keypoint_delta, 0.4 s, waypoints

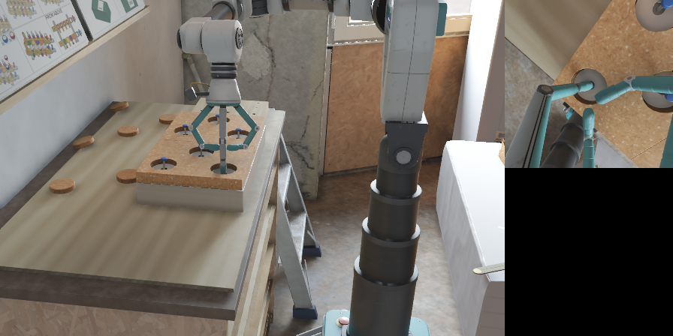R -58 603 1270, 0 96 -27, -1 27 96, 8, tips 0 0 201, 13 8 146, -14 7 146. Base. Camera 690, 1 43 90, 100 -1 0

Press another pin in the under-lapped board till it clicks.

R441460507501500501501500501t500500500i500500500m500500500 B500500500
